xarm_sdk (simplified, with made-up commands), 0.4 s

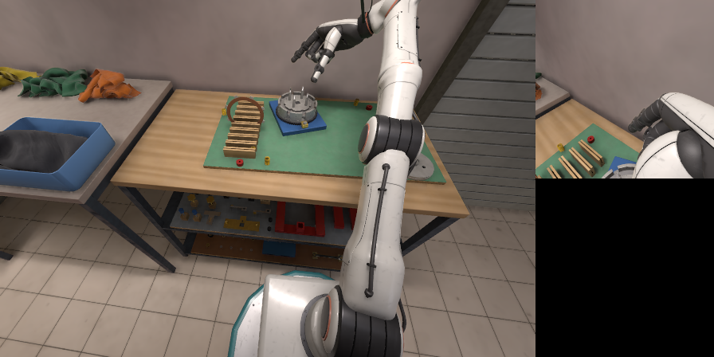R 787 106 974, -30 60 -74, 91 41 -3, 99, tips 21 -16 175, 21 148 176, 9 62 105, -14 57 94, -30 55 85. Base. Head 5 52. Camera 18 163 1313, 62 6 -78, 9 -100 0
arm.set_servo_cartesian([787.3, 106.4, 974.4, -177.7, -41.8, 112.8])
arm.set_gripper_position(619)
arm.move_thumb(21.1, -15.5, 175.2)
arm.move_index(21.4, 148.0, 176.3)
arm.move_middle(9.0, 62.0, 105.2)
arm.move_ring(-13.8, 57.2, 94.1)
arm.move_little(-30.4, 55.3, 84.6)
base.move(0.0, 0.0, 0.0)
head.move(5.3, 51.6)

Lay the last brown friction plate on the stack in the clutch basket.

arm.set_servo_cartesian([765.6, 139.2, 970.7, -187.0, -28.4, 126.2])
arm.set_gripper_position(620)
arm.move_thumb(21.1, -15.8, 174.7)
arm.move_index(21.3, 148.2, 176.6)
arm.move_middle(9.1, 62.0, 105.3)
arm.move_ring(-13.8, 57.3, 94.2)
arm.move_little(-30.2, 55.2, 84.7)
base.move(0.0, -0.1, 0.0)
